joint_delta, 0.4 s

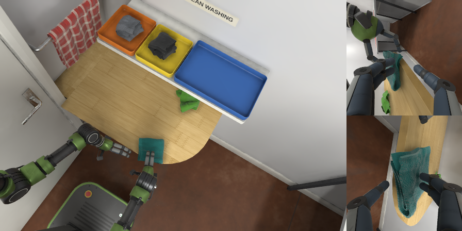R joints -5 -15 99 4 -72 -21, 479 -143 13, 72 33 -61, 55 26 80, 64, tips 0 -41 146, 12 40 146, -12 40 147. L joints -15 -6 89 21 -73 -68, 437 -23 24, 19 -86 -47, -10 46 -88, 39, tips 0 29 145, 12 -28 147, -12 -28 147. Torso joints 708. Base. Camera 256 -249 1284, 36 9 -93, 50 -86 11

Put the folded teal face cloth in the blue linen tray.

R495514461496521506500t500499500i500500500m500501500 L500500500500500500501t500500500i500500500m500500500
